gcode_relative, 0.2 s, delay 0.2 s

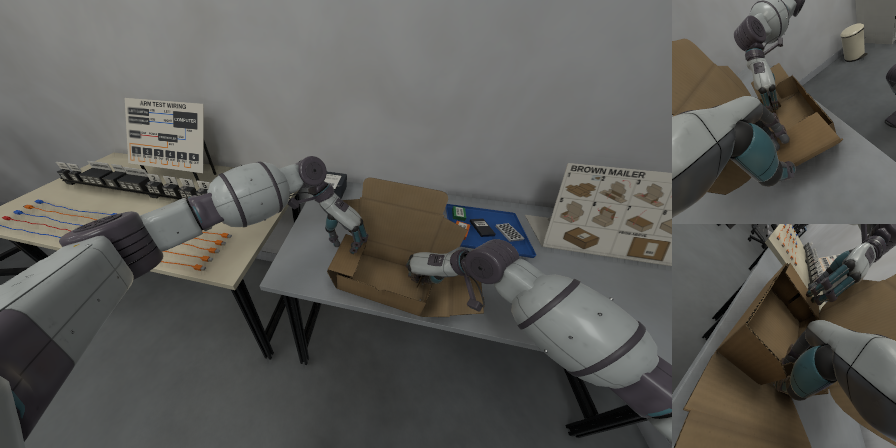R 708 -130 26, 35 -6 -94, 25 97 3, 0, tips 22 47 153, 29 65 154, 6 64 153. L 725 120 99, -1 -3 -100, 13 99 -3, 33, tips 21 -32 153, 31 -88 155, 6 -84 154. Base. Camera 197 20 657, 73 18 -66, 24 -97 0

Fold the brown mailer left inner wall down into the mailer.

T1 G91 G1 X0.0 Y0.0 Z0.0 A0.0 B0.0 C0.0 S0.5
T2 G91 G1 X0.0 Y-0.7 Z22.3 A0.0 B0.0 C0.0 S31.4
T2 M100 (index) 0.1 1.2 0.0
T2 M100 (middle) 0.0 -1.0 0.2
